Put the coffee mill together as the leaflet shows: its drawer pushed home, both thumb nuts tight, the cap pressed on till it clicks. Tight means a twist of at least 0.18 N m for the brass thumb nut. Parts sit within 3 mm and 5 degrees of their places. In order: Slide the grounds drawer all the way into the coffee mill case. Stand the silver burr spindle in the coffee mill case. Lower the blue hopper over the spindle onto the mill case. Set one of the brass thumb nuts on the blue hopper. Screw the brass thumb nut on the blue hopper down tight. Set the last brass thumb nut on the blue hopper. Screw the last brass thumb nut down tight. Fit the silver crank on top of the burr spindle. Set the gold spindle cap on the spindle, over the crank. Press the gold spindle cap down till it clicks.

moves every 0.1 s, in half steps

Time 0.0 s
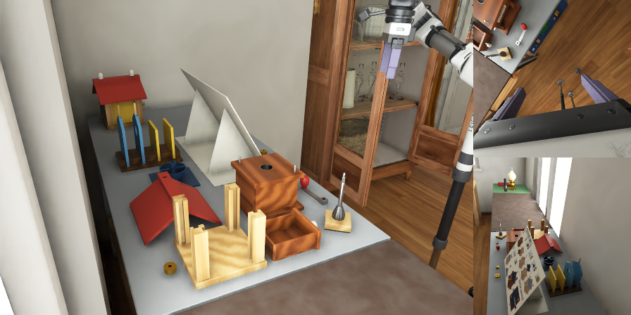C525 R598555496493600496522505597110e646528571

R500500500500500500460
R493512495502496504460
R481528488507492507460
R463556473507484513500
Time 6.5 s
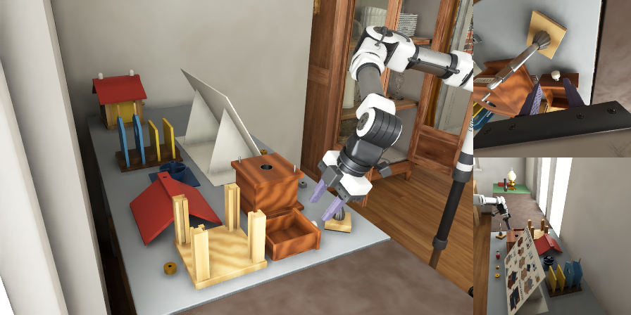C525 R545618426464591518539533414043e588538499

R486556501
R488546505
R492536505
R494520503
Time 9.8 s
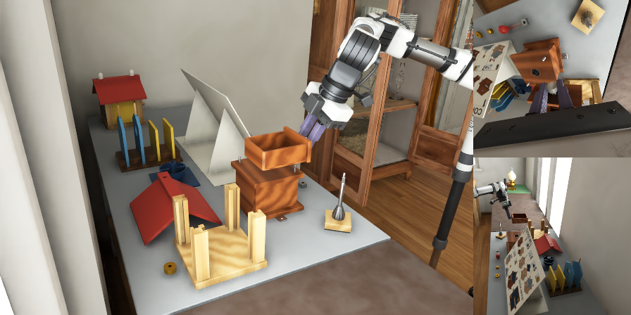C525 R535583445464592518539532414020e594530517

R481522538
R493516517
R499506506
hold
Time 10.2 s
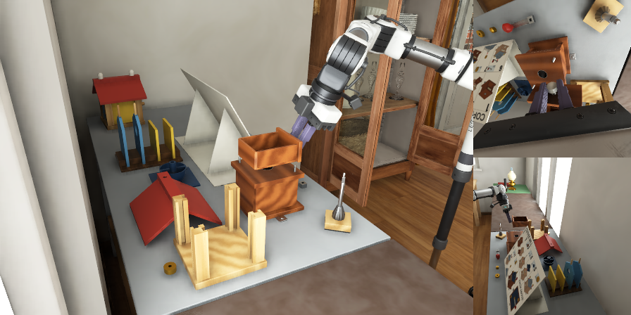C525 R533587451464591518539533414020e595532521

hold
R517488513
R535478531502500498500
R559478557501500494500
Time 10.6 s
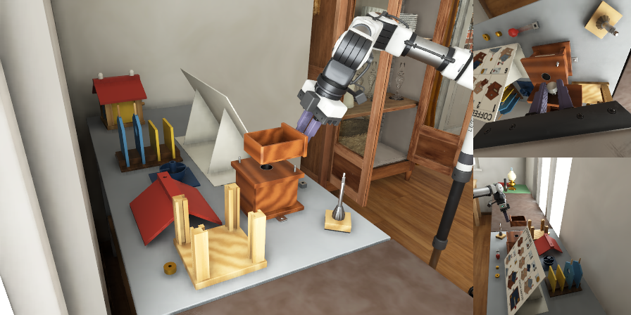C525 R537584455464592519540533414020e597530524

R579488575503500492500
R594496590503500492500
R601502597503502492500
R599524595503502490500
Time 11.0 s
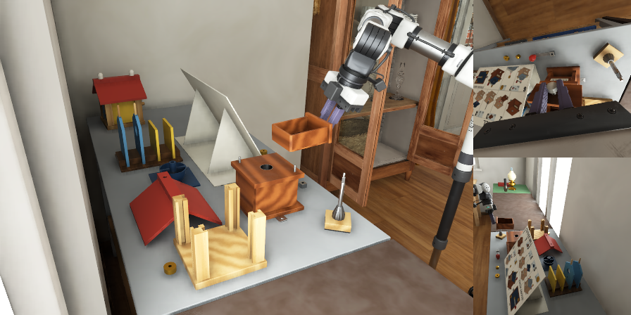C525 R556583473469593521541532415020e608526542

R590550586505500490500
R564586561e535540559
R535612535
R513612515
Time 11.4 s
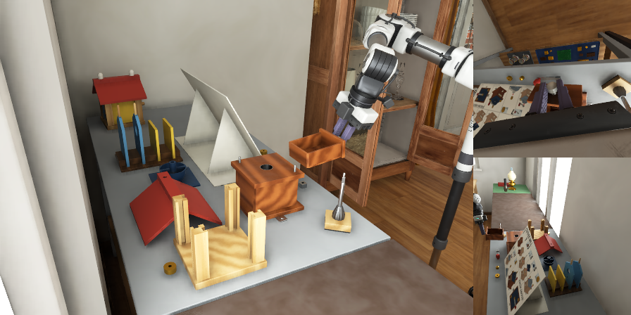C525 R568602484473594522543533416020e616533554

R498592504
R486574495
R477564490
R475550490
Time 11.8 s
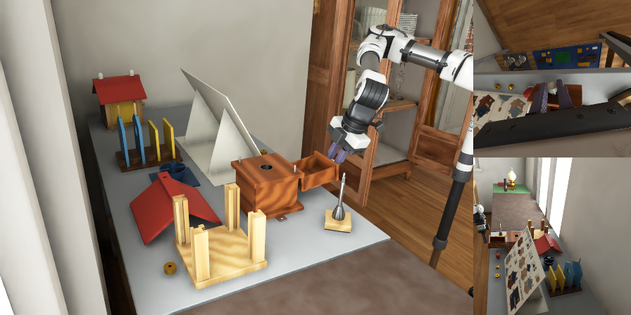C525 R564617483473594522543532416020e612541553

R479534492
R483522491
R485516493
R481510492
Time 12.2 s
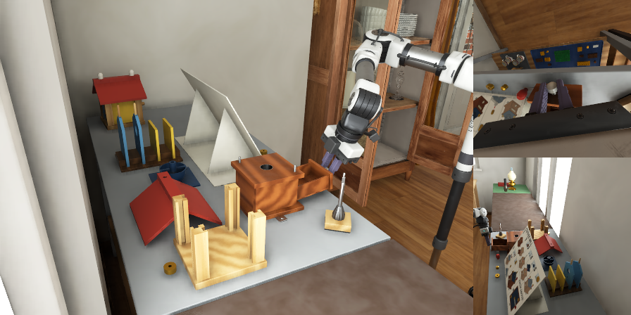C525 R561622482473594522543532416020e609544551

R475504488
R470500485
R469498485
R469500487500500502500
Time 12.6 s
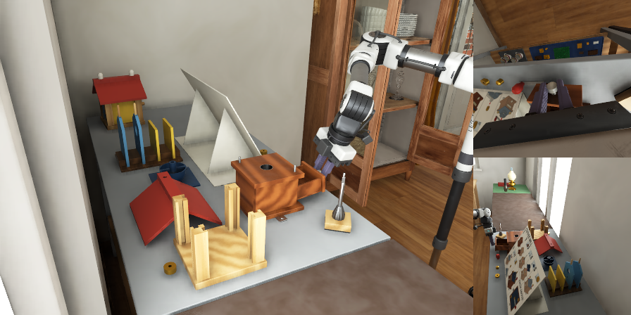C525 R555622479473594522543532416020e605545547

R469502487498500504500
R469506485497500506500e489514489
R464506483497500508500e487518485
R454508478497500510500
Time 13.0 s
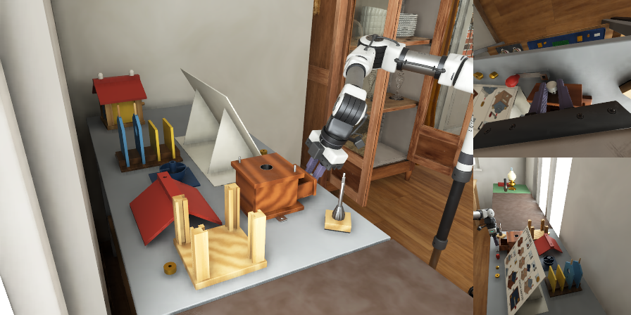C525 R548624476469593521541533415020e603547544

R446510477495500510500
R450510478495500509500
R458508482497500508500
R471504487
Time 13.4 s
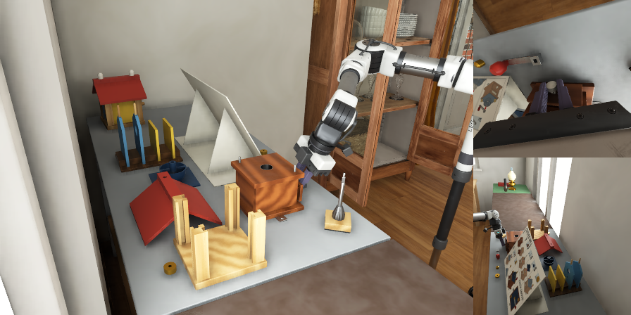C525 R538625471464592518539532414020e599550539

R479502490
R488502495
hold
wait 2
R498502498
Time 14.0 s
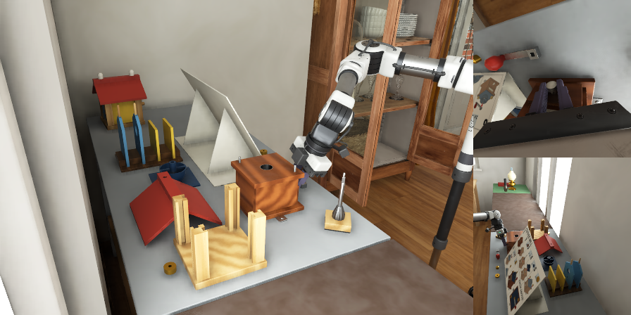C525 R536625470464591518539533414020e598551538

R496502498
R496502498
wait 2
R498502498500500500525
hold
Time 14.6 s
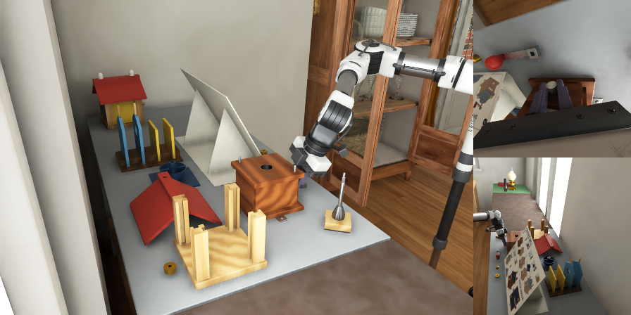C525 R536625470464592519539533414020e598551537

hold
hold
hold
hold
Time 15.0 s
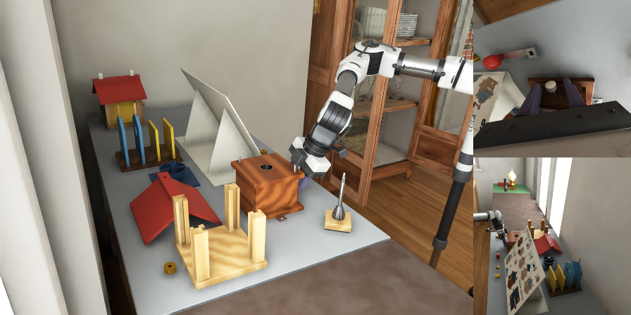C525 R536626470464591518539533414045e598551537

hold
hold
R509494505
R523484512
R535462509498496500500
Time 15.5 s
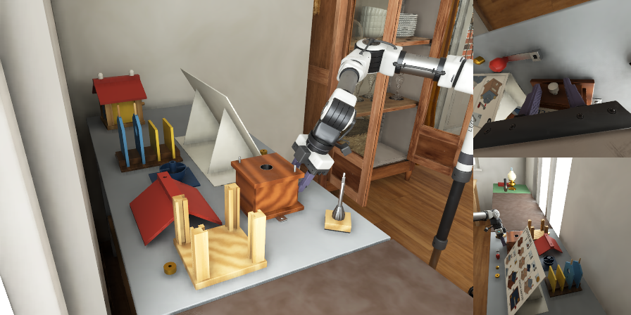C525 R539624471464591518539533414045e599550539

R538436497492492499500e525472532
R535412483488490499500e527466530
R529394469486488497500e524462524
R526384459484482497500
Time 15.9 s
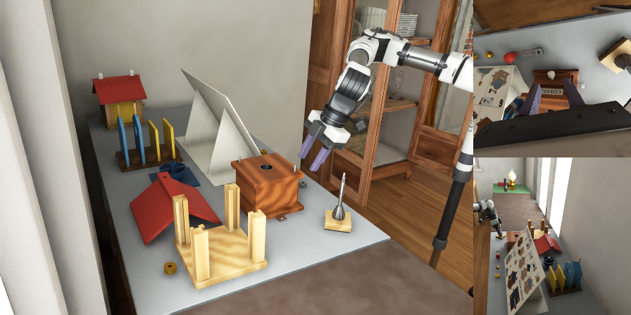C525 R545604467464593507547525415045e604543544

R526382453480480498500
R537404438476476498500
R553440417472468499500
R560476406472466499500
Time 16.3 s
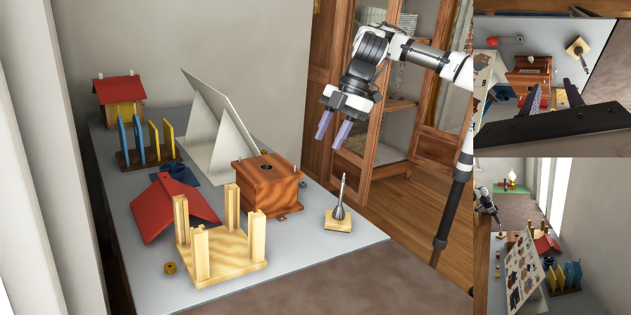C525 R555587453465592484563510423045e607539547

R558498408476472498500
R548510427482482498500
R532520451488490499500
R516520474492496499500
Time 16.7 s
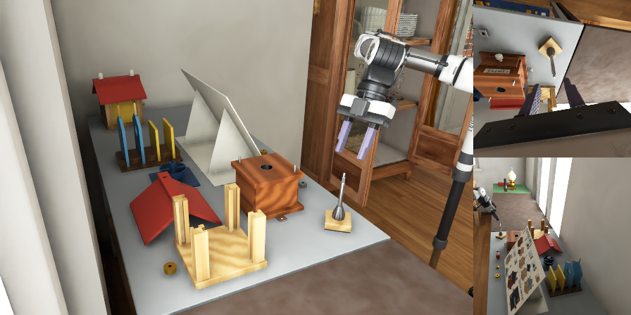C525 R563590440469590469572501430045e604544545

hold
R502502498
hold
R500500500
R496512498
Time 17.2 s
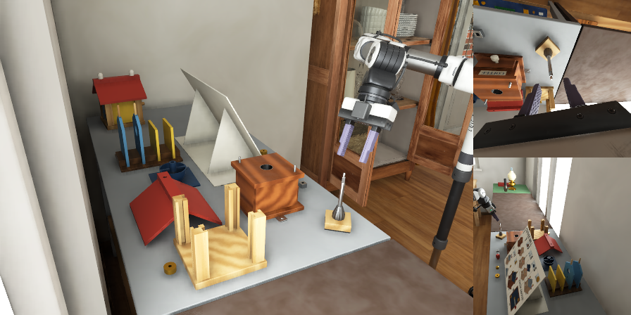C525 R564590439469590468572500430045e604546545

R491532495
R487552489e489530493
R485568487e485542485
R485568485
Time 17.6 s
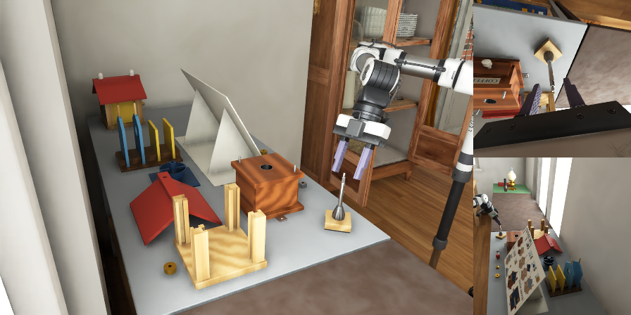C525 R561602437470590468572500430045e602551543

R487556489
R491544491
R493534493
R496524496
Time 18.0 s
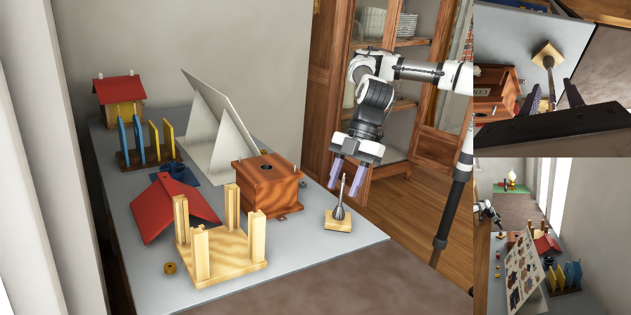C525 R559610435470590468572500430045e600556541

hold
R500502500
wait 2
R500500500500500500460
R500500500500500500460
R500500500500500500460
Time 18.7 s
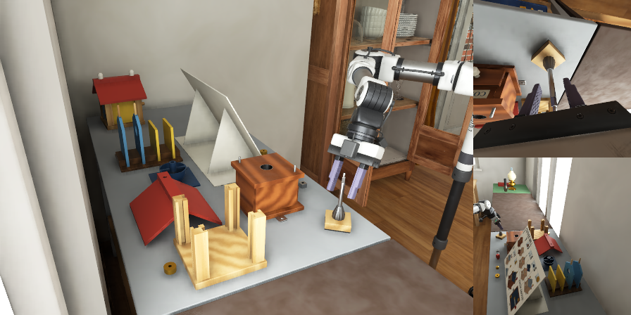C525 R559611435469590468572500430037e600557541

hold
R500500500500500500471
hold
hold
hold
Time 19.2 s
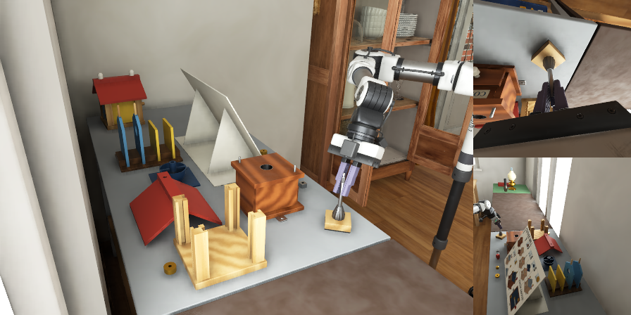C525 R559611435469590468572500430010e600557541

R500490500
R500472500
R500458500
R500454500
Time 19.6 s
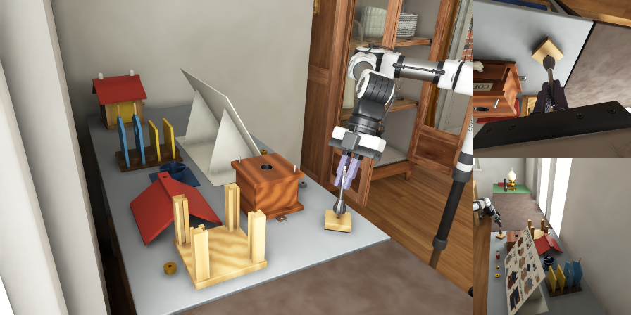C525 R559605435470590468572500430010e600554541

R500468500
R500484500
hold
hold
hold
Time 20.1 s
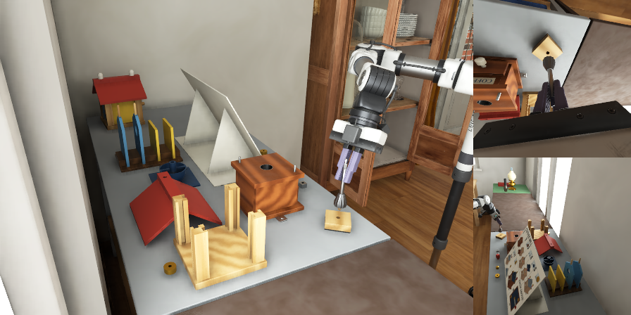C525 R559602435470590468572500430010e600552541

R487478507500506500500
R473456516500514500500
R454428528500526500500
R441414535500536502500
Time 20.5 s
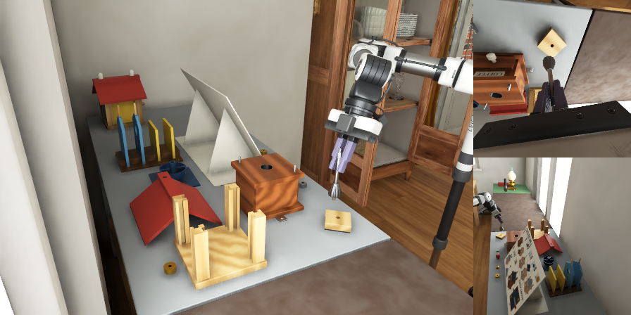C525 R554595438467590471565500424010e601547541

R428410545500550502500
R420422549500558500500
R409452558500564500500
R399480565500566502500e487482469
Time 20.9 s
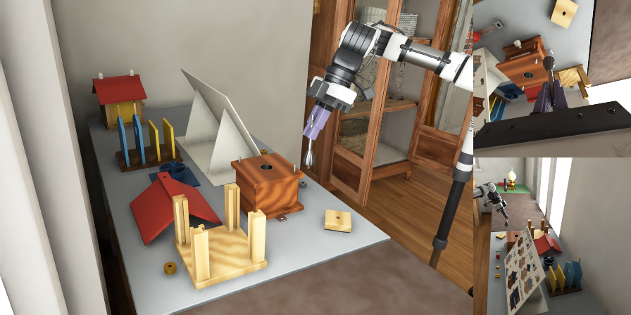C525 R537579448459590486530500405010e601537537

R398500567500560502500
R407508561500550500500
R432516546500534500500
R458522528500520502500
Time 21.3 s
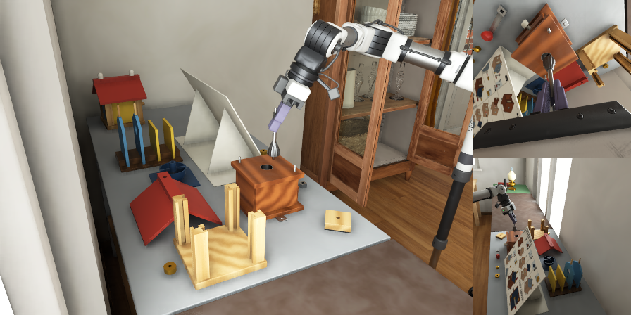C525 R519581460457590502494500400010e597537531

R481518512
hold
R500500500500500500500
hold
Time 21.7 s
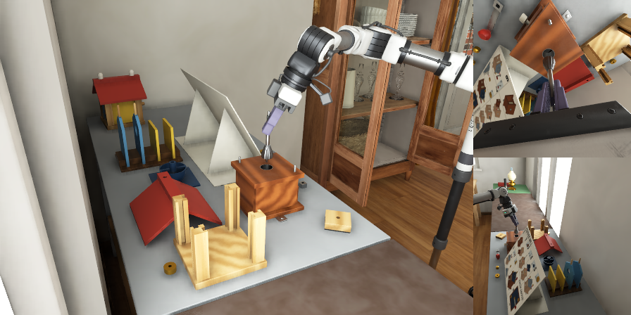C525 R516583462456590504490500400010e597538531

R500502500
R500512498
R500524498
R500530498
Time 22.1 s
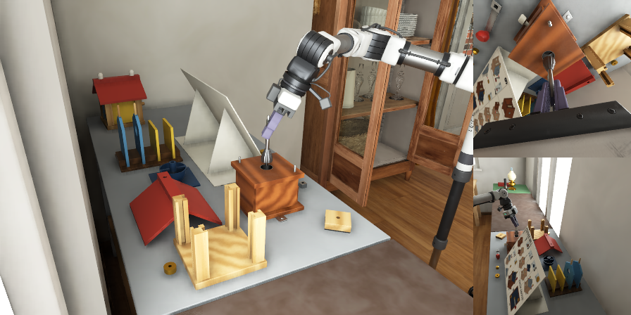C525 R516586462456590504491500400010e597539531

R500526500
R502520500
R500516500
R500510500
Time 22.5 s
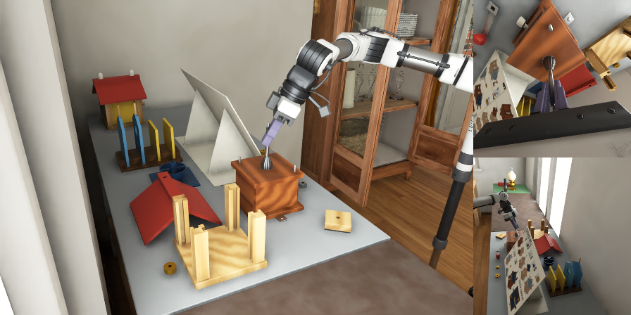C525 R516591462456590504491500400010e596541531

hold
hold
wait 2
R500514500
R500530500
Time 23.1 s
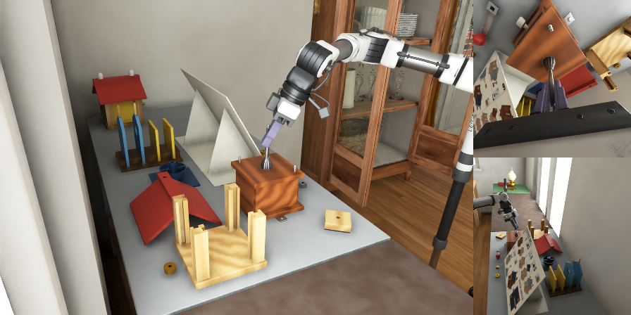C525 R516592462456590504491500400010e596542531

R500538500
R500534500
R502520500
hold
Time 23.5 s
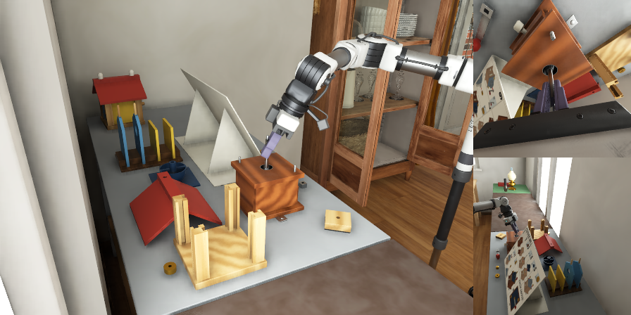C525 R516599461456590504491500400010e596545532

hold
R500500500
R500500500500500500530
hold
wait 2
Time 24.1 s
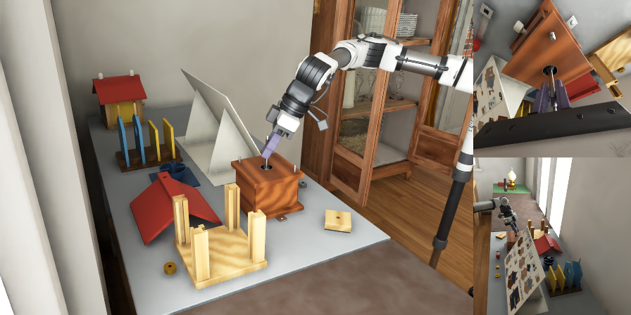C525 R516599461456590504491500400022e596545532

hold
hold
R500496500
R506480499
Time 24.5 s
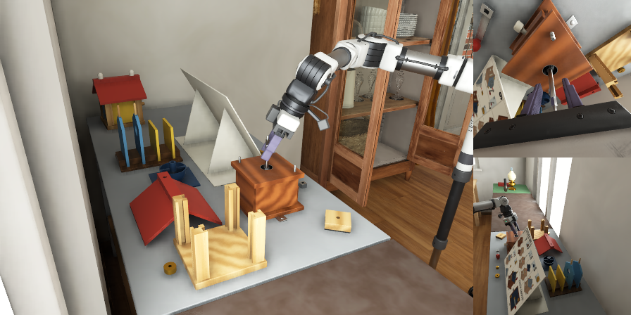C525 R516598461456590504491500400040e596545532

R510460499
R512452499
R510458499
R506476499
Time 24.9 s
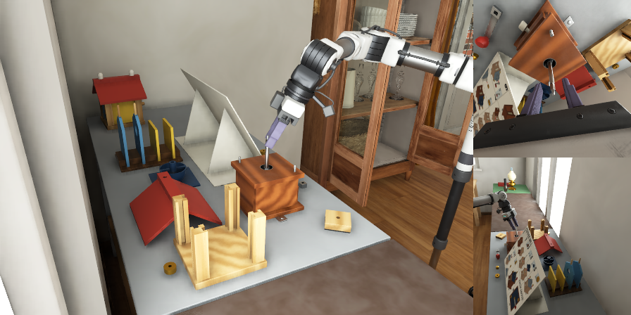C525 R518589461456590504491500400040e597540532

hold
hold
hold
R500496500
R500484500e498490500
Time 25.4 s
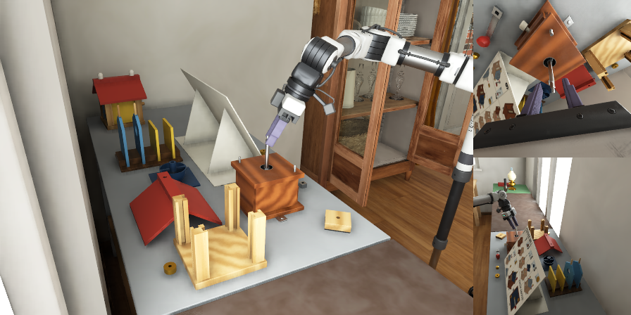C525 R518588461456590504491500400040e597540532

R500468500e498474500
R500454500e500458500
R502448500e502452498
R500454500e500458500
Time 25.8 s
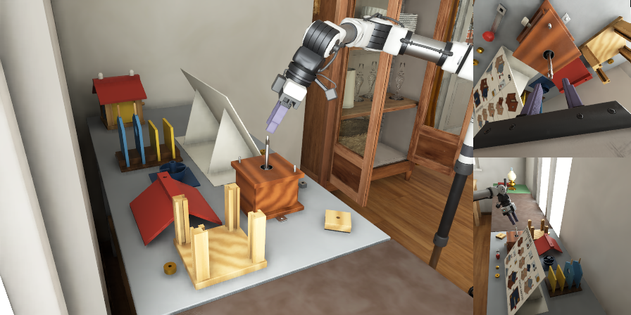C525 R519579461456590504491500400040e597532532

R500458500e500460500
R500462500e500460500
R500462500e500462500
R500462500e500462500
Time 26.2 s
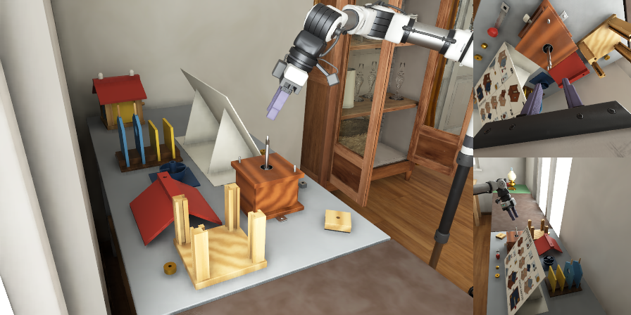C525 R518571461456590504491500400040e597524532

R500462500e500462500
R500468500e500464500
R500480500e498474502
Re498488500
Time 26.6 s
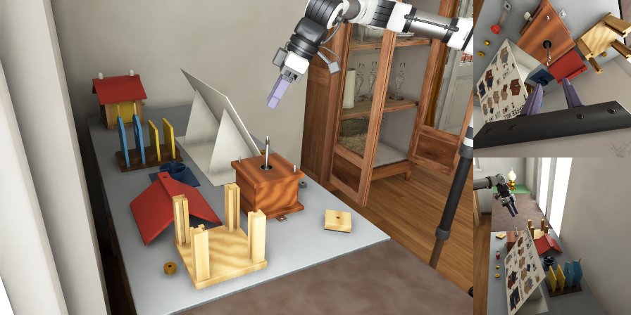C525 R518565461456590504491500400040e597517532

hold
hold
hold
hold
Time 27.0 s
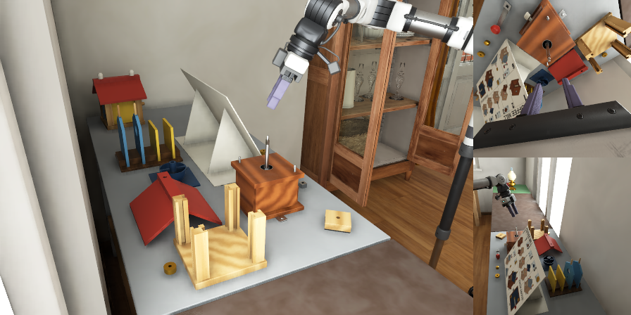C525 R518565461456590504491500400040e597517532

B503500499
B511500497
B523499494
B535498492
